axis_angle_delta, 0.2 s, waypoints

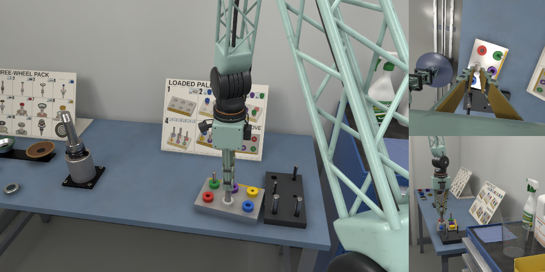R 287 -531 132, -1 0 -100, 0 -100 0, 19. Base. Camera 216 219 816, 16 -81 -56, -98 -17 -2

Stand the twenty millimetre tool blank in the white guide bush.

position: 0.0 0.0 -0.5; rotation: -0.90 -0.41 -0.15 0.1; gripper: 1.1
base: 0.0 0.0 0.0
